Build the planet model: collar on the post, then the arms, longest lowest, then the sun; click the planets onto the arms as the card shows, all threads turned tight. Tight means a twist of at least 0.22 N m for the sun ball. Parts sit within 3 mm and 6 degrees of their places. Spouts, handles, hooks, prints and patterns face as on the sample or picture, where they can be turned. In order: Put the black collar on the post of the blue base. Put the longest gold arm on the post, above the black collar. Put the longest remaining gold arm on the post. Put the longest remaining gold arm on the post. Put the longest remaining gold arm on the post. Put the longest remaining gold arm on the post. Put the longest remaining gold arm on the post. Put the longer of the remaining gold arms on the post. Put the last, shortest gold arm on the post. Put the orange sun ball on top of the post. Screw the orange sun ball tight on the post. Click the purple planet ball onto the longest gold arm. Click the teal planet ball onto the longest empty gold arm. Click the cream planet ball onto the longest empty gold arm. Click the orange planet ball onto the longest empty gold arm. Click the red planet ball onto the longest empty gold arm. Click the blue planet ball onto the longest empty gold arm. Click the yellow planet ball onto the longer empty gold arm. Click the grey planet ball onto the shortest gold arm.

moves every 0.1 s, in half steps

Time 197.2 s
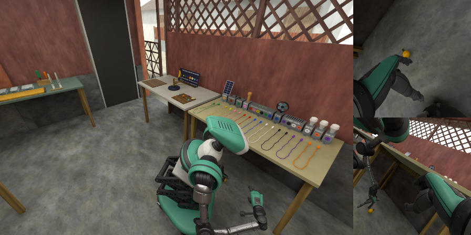C532 R625755411513565575511424564036t515511624i515582625m506543575r490540566l479539559e537756352 L614874518468593483426465443096t515512623i524394624m507393625r490460566l479461560e553758528

R506464505533492494500
R505466507533492494500
R505468507531492494500
R503474505524494496500
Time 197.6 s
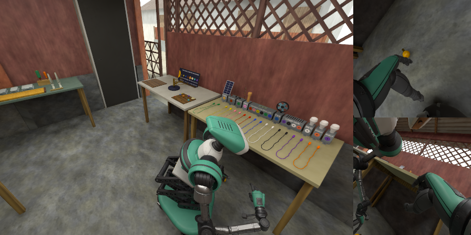C532 R626748413511546588505411545036t515511624i515582625m506543575r490540566l479539559e540760358 L614874518468593483426465443096t515512623i524394624m507393625r490460566l479461560e553758528

R502480504518496497500
hold
hold
hold
hold
hold
hold
hold
hold
hold
hold
R500498500
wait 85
